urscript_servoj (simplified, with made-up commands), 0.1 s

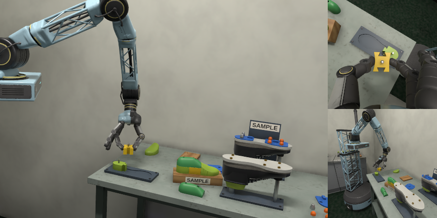R joints 19 58 31 116 103 -58 79, 584 -67 111, -10 -50 -86, -99 14 4, 34, tips 0 -31 175, 30 101 173, 0 27 177, -30 94 176. Torso joints 680. Camera 316 -1562 629, 27 94 -21, 96 -26 7
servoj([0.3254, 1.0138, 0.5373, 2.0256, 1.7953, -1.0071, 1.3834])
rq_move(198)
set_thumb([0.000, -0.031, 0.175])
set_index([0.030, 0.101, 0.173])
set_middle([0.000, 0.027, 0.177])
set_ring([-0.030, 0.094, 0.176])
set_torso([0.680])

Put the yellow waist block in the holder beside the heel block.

servoj([0.3374, 0.9729, 0.5111, 2.1326, 1.5812, -0.9443, 1.3137])
rq_move(223)
set_thumb([0.000, -0.024, 0.174])
set_index([0.030, 0.097, 0.175])
set_middle([0.000, 0.017, 0.175])
